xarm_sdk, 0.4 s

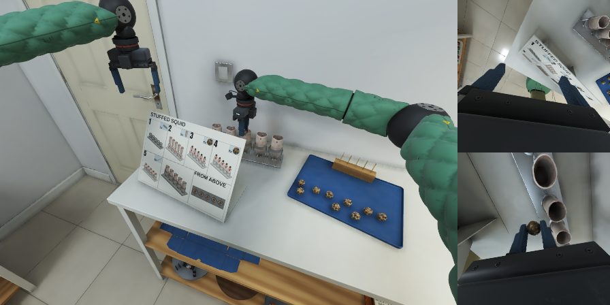R 871 -61 165, -1 0 -100, 86 -50 0, 26. L 806 300 374, 0 0 -100, 0 -100 0, 110. Base. Camera 152 2 636, 77 0 -63, 0 -100 0
right.set_servo_cartesian([871.0, -61.2, 164.6, -179.7, 0.5, 59.9])
right.set_gripper_position(204)
left.set_servo_cartesian([805.9, 300.1, 374.2, -180.0, 0.1, 0.0])
left.set_gripper_position(850)
base.move(0.0, 0.0, 0.0)

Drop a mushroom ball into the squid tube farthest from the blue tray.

right.set_servo_cartesian([936.2, 20.1, 180.0, -180.2, 0.6, 68.7])
right.set_gripper_position(194)
left.set_servo_cartesian([806.0, 300.3, 374.0, -179.9, 0.0, 0.0])
